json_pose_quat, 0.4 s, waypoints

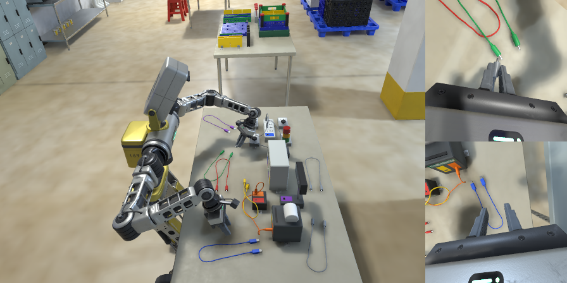R 373 -441 238, 33 0 -94, 1 -100 0, 34. L 403 288 64, -44 -27 -86, -43 90 -6, 13. Base. Camera 442 -1187 1208, -10 79 -60, 99 8 -7
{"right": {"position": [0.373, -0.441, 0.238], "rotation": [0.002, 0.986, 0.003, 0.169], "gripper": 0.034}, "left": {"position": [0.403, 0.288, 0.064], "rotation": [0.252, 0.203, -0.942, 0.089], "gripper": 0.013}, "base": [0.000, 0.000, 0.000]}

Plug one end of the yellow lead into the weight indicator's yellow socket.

{"right": {"position": [0.372, -0.440, 0.237]}, "left": {"position": [0.421, 0.319, 0.124], "rotation": [0.032, 0.143, -0.983, 0.110], "gripper": 0.000}}
